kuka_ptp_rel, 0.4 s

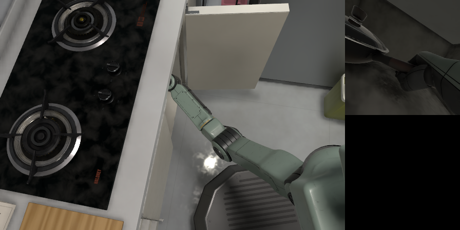R joints -30 32 61 65 -50 -65, 618 530 443, 7 58 -81, 28 77 57, 0, tips 47 76 130, 27 81 150, 5 64 147, -16 64 143. Torso joints 195. Base. Camera 38 299 1615, 36 1 -93, -14 -99 -6

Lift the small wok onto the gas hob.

PTP_REL {A1 -0.01, A2 -0.05, A3 0.11, A4 -0.06, A5 -0.01, A6 0.08}
SET_thumb({thumb_x -2.0, thumb_y -1.1, thumb_z 4.0})
SET_index({index_x 1.3, index_y -21.1, index_z -4.8})
SET_middle({middle_x 1.5, middle_y -16.3, middle_z -13.1})
SET_ring({ring_x 2.1, ring_y -17.0, ring_z -12.4})
